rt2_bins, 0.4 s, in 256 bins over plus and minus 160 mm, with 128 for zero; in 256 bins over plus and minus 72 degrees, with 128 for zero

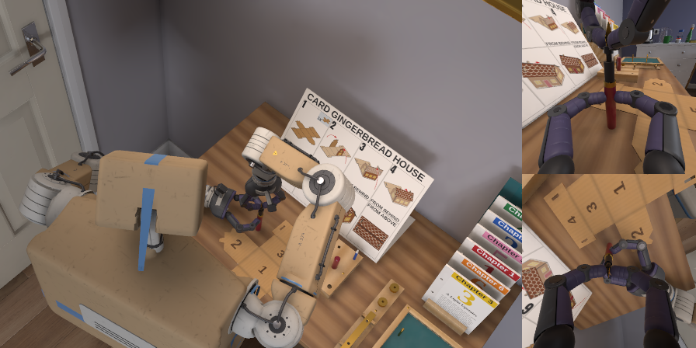R 395 -66 124, 1 -2 -100, -66 75 -2, 4, tips 0 -11 131, 0 9 131. L 400 -73 64, 12 -99 -3, -99 -12 0, 8, tips 0 14 129, 0 -11 130. Base. Camera -429 -382 1628, 51 20 -84, 47 -88 8

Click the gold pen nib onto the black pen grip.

0 128 128 118 128 128 128 255 128 128 128 128 128 128 128 128 128 128 128 128 255 128 128 128 128 128 128 128 128 128
